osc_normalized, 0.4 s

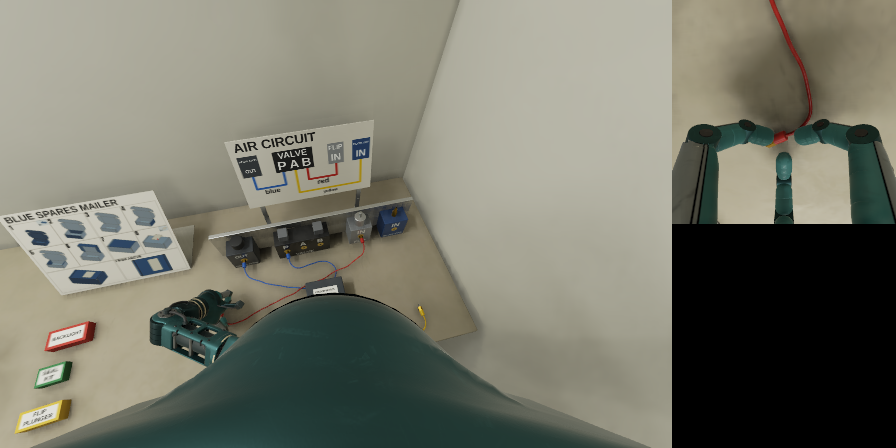R 298 367 817, 7 4 -100, -90 43 -4, 26, tips 0 -21 136, 19 11 137, -18 11 136. Base. Camera 99 0 1672, 53 0 -85, -1 -100 0

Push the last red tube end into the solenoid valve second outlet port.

[0.000, 0.002, -0.129, 0.008, -0.016, -0.001, 0.64, 0.000, 0.000, 0.000, 0.000, 0.000, 0.000, 0.000, 0.000, 0.000, 0.000, 0.000, 0.000]
